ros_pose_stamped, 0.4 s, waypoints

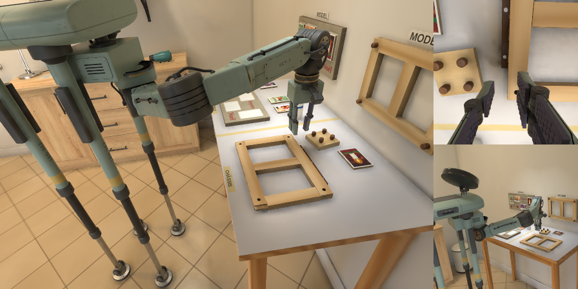R 742 -33 77, -1 1 -100, -97 -25 1, 30. Base. Camera 598 -685 478, -16 80 -58, 99 12 -10
pose: {position: {x: 0.7424, y: -0.0327, z: 0.0766}, orientation: {x: 0.790, y: -0.613, z: -0.005, w: 0.001}}
gripper: {position: 0.0296}
base: {forward: 0.0000, left: 0.0000, turn_left: 0.000}

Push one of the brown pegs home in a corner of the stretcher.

pose: {position: {x: 0.7939, y: -0.0069, z: 0.0658}, orientation: {x: 0.790, y: -0.613, z: -0.001, w: -0.002}}
